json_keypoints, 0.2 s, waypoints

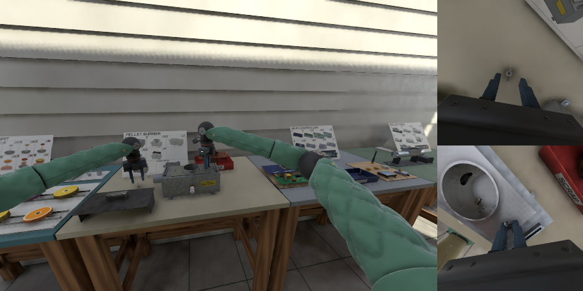R 903 -95 128, 0 0 -100, 84 -54 0, 13. L 964 297 48, 0 0 -100, 40 -92 0, 40. Base. Camera 158 -16 492, 93 -18 -31, -19 -98 0
{"right": {"points": [903.2, -94.7, 247.7, 889.4, -86.0, 127.7, 917.1, -103.9, 127.7]}, "left": {"points": [964.3, 297.2, 168.1, 976.3, 269.7, 48.1, 952.4, 324.6, 48.0]}, "base": [0.0, 0.0, 0.000]}

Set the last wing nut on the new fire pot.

{"right": {"points": [903.5, -94.4, 247.2, 897.5, -86.7, 127.1, 909.2, -103.0, 127.2]}, "left": {"points": [964.3, 297.3, 168.1, 976.2, 269.7, 48.1, 952.3, 324.6, 48.1]}}
